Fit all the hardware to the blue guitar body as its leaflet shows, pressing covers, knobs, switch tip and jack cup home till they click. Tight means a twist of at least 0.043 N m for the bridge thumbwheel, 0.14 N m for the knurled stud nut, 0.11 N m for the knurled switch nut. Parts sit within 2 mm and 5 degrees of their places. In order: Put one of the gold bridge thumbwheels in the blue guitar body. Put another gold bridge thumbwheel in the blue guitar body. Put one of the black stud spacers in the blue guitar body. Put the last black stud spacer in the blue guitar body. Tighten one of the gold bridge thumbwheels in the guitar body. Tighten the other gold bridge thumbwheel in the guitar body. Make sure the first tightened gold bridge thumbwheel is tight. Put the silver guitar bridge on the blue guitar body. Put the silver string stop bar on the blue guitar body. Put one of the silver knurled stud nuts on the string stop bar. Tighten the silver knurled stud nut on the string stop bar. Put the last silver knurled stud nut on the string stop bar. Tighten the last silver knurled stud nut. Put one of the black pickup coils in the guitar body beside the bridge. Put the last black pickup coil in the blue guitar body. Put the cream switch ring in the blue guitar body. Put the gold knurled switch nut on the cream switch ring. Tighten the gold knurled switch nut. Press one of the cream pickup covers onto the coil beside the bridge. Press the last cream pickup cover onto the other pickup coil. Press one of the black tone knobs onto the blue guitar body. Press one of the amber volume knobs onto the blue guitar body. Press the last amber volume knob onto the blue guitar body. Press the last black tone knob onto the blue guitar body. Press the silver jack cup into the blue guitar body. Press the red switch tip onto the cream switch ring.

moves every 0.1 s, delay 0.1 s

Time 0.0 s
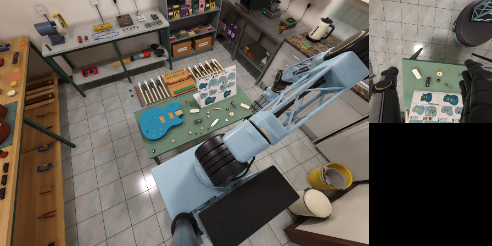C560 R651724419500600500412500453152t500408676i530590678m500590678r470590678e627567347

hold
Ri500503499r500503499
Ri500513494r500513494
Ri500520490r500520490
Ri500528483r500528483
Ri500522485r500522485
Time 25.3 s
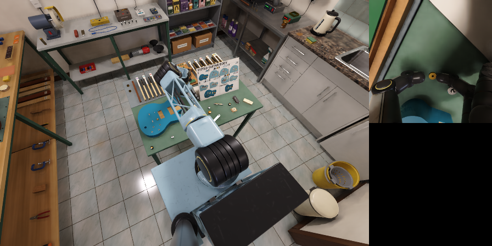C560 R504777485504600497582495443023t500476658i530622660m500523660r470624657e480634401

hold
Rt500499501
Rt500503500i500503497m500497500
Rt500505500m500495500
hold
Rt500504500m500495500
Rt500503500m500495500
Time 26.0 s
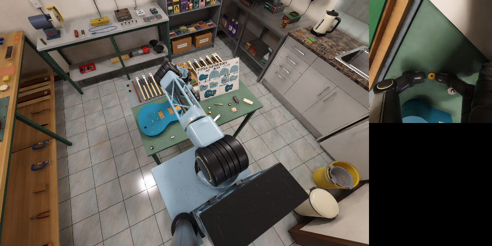C560 R504777485504600497582495443015t500480657i530621660m500518660r470624657e480634400

Rt500503500m500495500
Rt500503500m500495500
Rt500499500i500503497m500498499
Ri500501499r500496503
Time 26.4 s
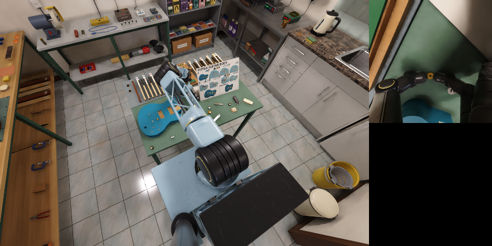C560 R504777485504600497582495443011t500481658i530621660m500515661r470624657e480634401

Rr500495504
R500500500t500500499i500500499r500494505
Rt500501499i500501499m500498499r500496504
Ri500501499r500496503
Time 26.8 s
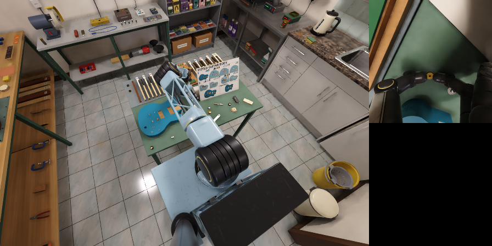C560 R504777485504600497582495443011t500480657i530617664m500515660r470619662e480634400

R500497500
R500491500r500500499
R497481497r500499500
R491469492
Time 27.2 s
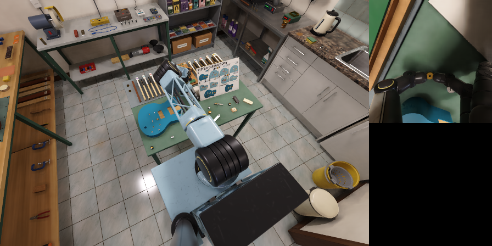C560 R504773484504600497582495443011t500480657i530616664m500515660r470616663e478630400

R479464483
R463467471500499500500
R450475460500497500500e455463473
R444481455e452467466
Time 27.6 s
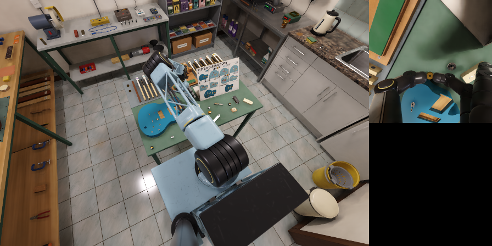C560 R491761474503600498583496445011t500480657i530616664m500515660r470615664e465613393

R443486454499498500500e455472464
R443490453499497500500
R443493454499497500500
R442496453499497500500
